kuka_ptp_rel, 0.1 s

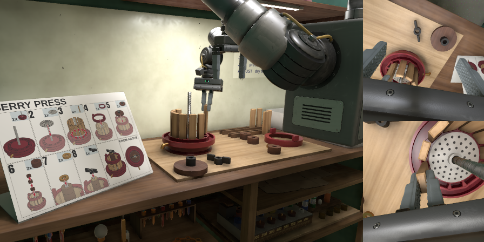R joints 111 -6 -115 68 -61 39 -132, 562 47 989, -12 21 -97, 85 53 1, 11. L joints 133 24 -91 128 -76 40 -160, 363 133 1132, 0 0 -100, 0 100 0, 110. Torso joints 692. Base. Camera -278 831 1169, 77 -60 -20, -61 -79 2

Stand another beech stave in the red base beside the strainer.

R: PTP_REL {A1 -0.51, A2 -0.48, A3 -0.27, A4 -0.70, A5 0.03, A6 0.57, A7 -0.14}
R: GRIP(0.1)
L: PTP_REL {A1 -0.01, A2 -0.06, A3 -0.03, A4 -0.08, A5 -0.02, A6 0.00, A7 -0.04}
